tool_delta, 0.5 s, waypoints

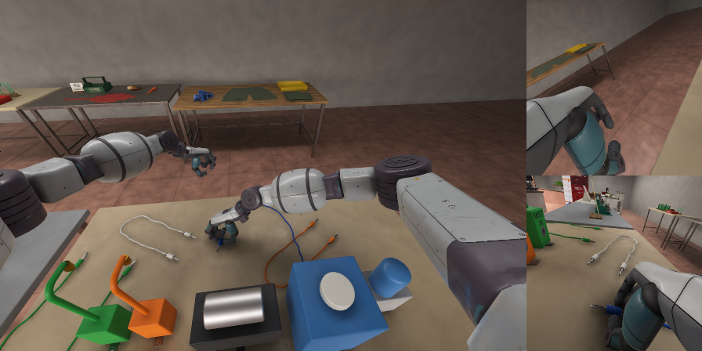R -172 709 407, -12 92 -37, -96 0 29, 10, tips 24 36 133, 26 80 135, 9 55 92. L -268 591 711, 22 97 -11, -44 0 -90, 13, tips 24 -34 133, 26 -82 135, 9 -54 92. Base. Camera 1548, 0 65 76, 100 0 0

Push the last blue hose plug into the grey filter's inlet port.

R498500504500500500492t499503500i501490500m500500500 L500500500500500500501t500500500i499500500m500500500 B500500500
